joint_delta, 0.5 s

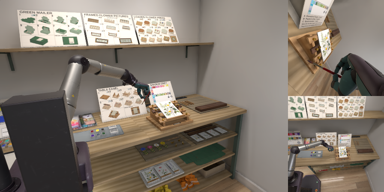R joints 29 47 -30 65 -27 52 38, 412 -542 243, -45 -14 -88, 19 -98 6, 0, tips 18 36 106, 19 53 108, 6 44 68, -10 41 61, -21 40 55. Torso joints 690. Base. Camera -601 -116 580, 89 -36 -27, -38 -92 -4

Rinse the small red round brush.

R500500500499500500500500t500502499i501497498m500500500r500500500l500500500 B496621501
